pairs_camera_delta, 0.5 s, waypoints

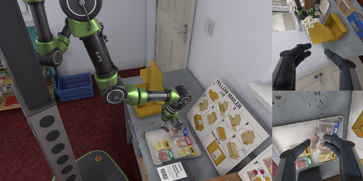R 195 207 1186, 21 74 64, 96 -27 -1, 32, tips 0 -25 145, 12 24 147, -12 24 147. L -197 -289 1344, 81 58 -9, -27 49 83, 34, tips 0 26 145, 12 -25 147, -12 -25 147. Base. Camera 977, -3 -77 -63

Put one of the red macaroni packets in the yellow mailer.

R: position x=-7 y=+1 z=+0 grip=-16 thumb thumb_x=+0 thumb_y=+8 thumb_z=+0 index index_x=+0 index_y=-9 index_z=+0 middle middle_x=+0 middle_y=-9 middle_z=+0 | L: position x=+0 y=+0 z=+0 grip=+1 thumb thumb_x=+0 thumb_y=+0 thumb_z=+0 index index_x=+0 index_y=+1 index_z=+0 middle middle_x=+0 middle_y=+1 middle_z=-1 | base forward=+0 left=+0 turn_left=+0.0
